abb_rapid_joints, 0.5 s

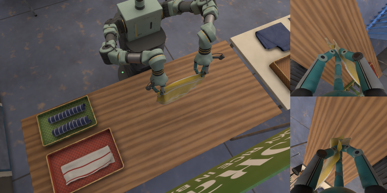R joints 116 22 -88 68 132 -116 -92, 633 -145 328, 35 2 -94, -94 5 -35, 2, tips 0 -5 148, 8 7 148, -8 7 148. L joints 130 15 -115 63 -95 97 8, 636 118 349, 36 0 -93, 93 -7 36, 0, tips 0 9 148, 3 -6 149, -7 -5 148. Torso joints 253. Base. Camera 937 -391 1203, -34 16 -93, 42 91 1
T_ROB_R: MoveAbsJ [115.7,22.4,-87.7,68.4,132.2,-116.3,-91.7], vmax, fine, tool0;
T_ROB_R: g_MoveTo 1.5;
T_ROB_R: Set_thumb [0.0,-5.4,148.3];
T_ROB_R: Set_index [7.8,6.8,148.1];
T_ROB_R: Set_middle [-8.2,6.7,147.9];
T_ROB_L: MoveAbsJ [129.7,15.0,-114.8,63.0,-94.5,97.1,8.4], vmax, fine, tool0;
T_ROB_L: g_MoveTo 0.0;
T_ROB_L: Set_thumb [0.0,9.0,148.4];
T_ROB_L: Set_index [3.4,-5.7,148.8];
T_ROB_L: Set_middle [-6.5,-5.2,148.2];
Set_torso [253.5];
Set_base [0.0,0.0,0.0];

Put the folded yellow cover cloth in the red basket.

T_ROB_R: MoveAbsJ [116.6,20.5,-88.1,65.8,133.8,-119.0,-93.5], vmax, fine, tool0;
T_ROB_R: g_MoveTo 19.9;
T_ROB_R: Set_thumb [0.0,16.3,135.1];
T_ROB_R: Set_index [-16.5,-10.0,129.9];
T_ROB_R: Set_middle [14.4,-8.5,130.4];
T_ROB_L: MoveAbsJ [128.7,16.2,-115.0,64.5,-94.6,96.9,12.3], vmax, fine, tool0;
T_ROB_L: g_MoveTo 23.1;
T_ROB_L: Set_thumb [0.0,-13.3,135.6];
T_ROB_L: Set_index [-21.8,12.0,128.0];
T_ROB_L: Set_middle [17.5,10.4,129.3];
